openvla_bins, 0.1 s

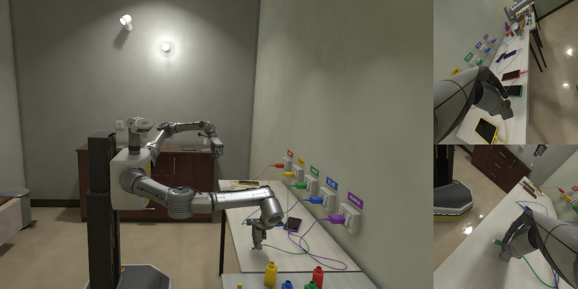R 171 433 1238, -3 98 17, -12 -17 98, 0, tips 19 44 123, 21 59 124, 7 47 73, -11 45 65. L -3 95 2028, 1 99 12, -58 -10 81, 0, tips 18 -41 122, 19 -61 124, 7 -47 80, -11 -44 72. Base. Camera 690, 4 -98 -19

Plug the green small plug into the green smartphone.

120 127 126 128 128 128 1 128 129 127 128 128 127 128 128 128 128 128 128 128 128 128 128 128 128 0 128 128 128 128 128 128 128 128 128 128 128 128 128 128 128
